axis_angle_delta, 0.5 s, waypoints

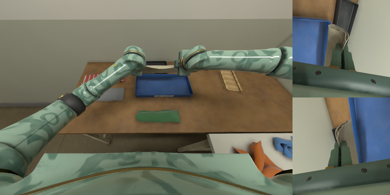R 586 -181 173, 70 -1 -71, -71 -1 -70, 3. L 584 45 172, 70 1 -71, 71 0 70, 4. Base. Head 0 58. Camera 141 0 546, 53 0 -85, 0 -100 0

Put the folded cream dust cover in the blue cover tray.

right position: -0.1 0.1 0.0; rotation: -0.44 0.80 -0.41 0.1; gripper: 0.0
left position: 0.0 0.0 0.0; gripper: 0.3
base: 0.5 -0.7 0.0
head: 0.1 0.0
